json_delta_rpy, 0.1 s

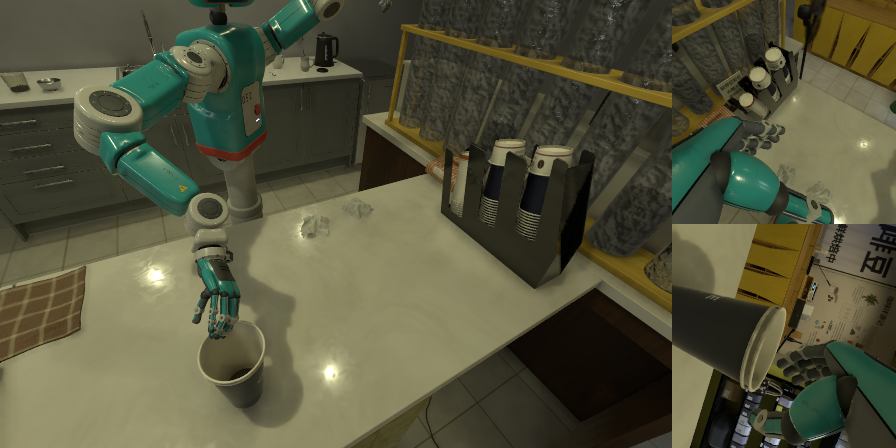R 281 -528 1165, -10 -76 -64, 97 -21 9, 39, tips 9 7 82, 14 56 83, 2 56 83, -9 55 81, -18 58 72. L 351 41 1531, -11 -73 -67, -88 -25 41, 63, tips 10 8 81, 14 -69 82, 3 -70 83, -8 -70 80, -19 -69 68. Camera 498 -705 1568, -18 74 -65, 96 29 6

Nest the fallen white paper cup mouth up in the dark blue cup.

{"right": {"position": {"x": -9.4, "y": 14.4, "z": 11.9}, "grip": 0.66}, "left": {"position": {"x": -0.3, "y": 0.1, "z": 0.1}}}
